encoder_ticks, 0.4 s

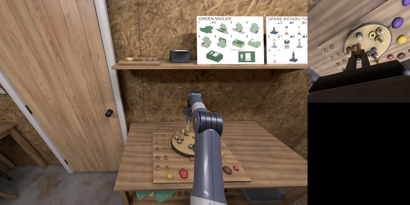R joints 13 58 33 0 90 0, 671 -139 226, 0 1 -100, -22 -98 -1, 16. Torso joints 508. Base. Camera 32 152 760, 87 -1 -49, -1 -100 0
2195,2703,2425,2053,3067,2045,16,508,0,0,2048

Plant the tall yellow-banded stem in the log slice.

2268,2744,2424,2047,3028,2047,0,508,0,0,2048
